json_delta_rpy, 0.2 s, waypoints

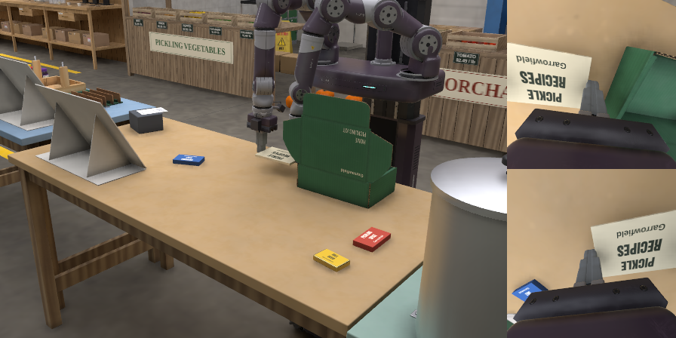R 361 -216 63, 1 -3 -100, -9 100 -3, 0. L 348 -59 60, -1 2 -100, -9 100 2, 0. Base. Camera 1668 922 662, -69 -62 -36, -67 74 0

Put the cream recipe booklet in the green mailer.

{"right": {"position": {"x": -2.0, "y": 29.1, "z": 36.3}, "rotation": {"roll": 0.7, "pitch": -0.1, "yaw": -0.5}}, "left": {"position": {"x": 2.4, "y": 22.1, "z": 38.9}, "rotation": {"roll": -1.0, "pitch": 0.0, "yaw": -0.8}, "grip": 0.05}, "base": {"forward": -0.1, "left": 0.0, "turn_left": 0.0}}
